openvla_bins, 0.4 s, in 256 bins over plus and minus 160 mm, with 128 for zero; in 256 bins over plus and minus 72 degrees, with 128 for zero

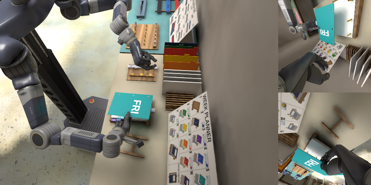R -53 112 868, 16 -77 62, 0 63 78, 0, tips 15 39 124, 25 49 125, 6 51 125, -10 43 55, -22 42 51. L 71 -145 862, 92 27 29, 21 -96 20, 13, tips 15 -33 125, 24 -61 126, 6 -61 125, -10 -41 66, -21 -40 59. Base. Camera 956, -5 -55 -84

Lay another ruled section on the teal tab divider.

124 137 166 130 128 125 1 128 128 128 128 128 128 128 128 128 128 128 128 128 128 128 167 152 170 104 116 124 34 128 128 128 128 128 128 128 128 128 128 128 128 128 128 128 128 128 128
